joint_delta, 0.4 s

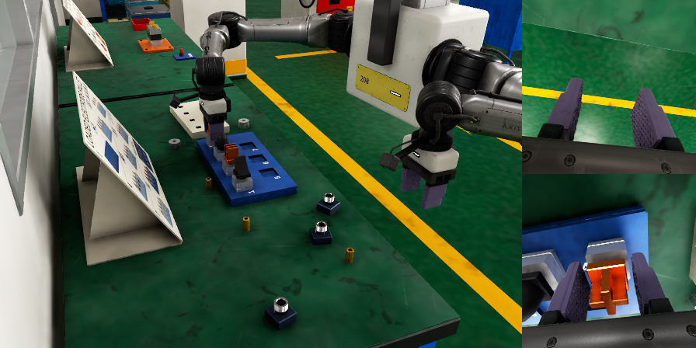R joints 87 47 -93 110 86 -86 72, 489 -209 66, 0 0 -100, -14 -99 0, 46. L joints 104 88 -96 136 96 -95 39, 323 390 149, 0 0 -100, -14 -99 0, 52. Torso joints 264. Base. Camera 951 906 630, -42 -76 -51, -88 48 0

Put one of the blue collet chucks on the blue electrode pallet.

R528505521507533468500500 L458387486457471551524508 B500500500
